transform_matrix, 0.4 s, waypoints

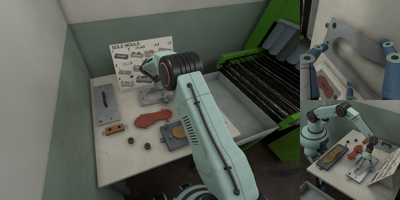R 600 -131 884, -3 -56 -83, 6 83 -56, 142, tips 0 -68 147, 76 41 144, -77 44 143. Base. Head -19 50. Camera 45 185 1526, 61 -21 -76, -32 -95 0
matrix: -0.998 0.059 -0.033 0.600 0.068 0.829 -0.555 -0.131 -0.006 -0.556 -0.831 0.884; gripper: 0.142; thumb: 0.000 -0.068 0.147; index: 0.076 0.041 0.144; middle: -0.077 0.044 0.143
base: 0.000 0.000 0.000
head: -0.325 0.869

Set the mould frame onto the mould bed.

matrix: -0.998 0.065 -0.028 0.600 0.069 0.827 -0.559 -0.128 -0.013 -0.559 -0.829 0.881; thumb: 0.000 -0.063 0.147; index: 0.077 0.044 0.143; middle: -0.077 0.045 0.143
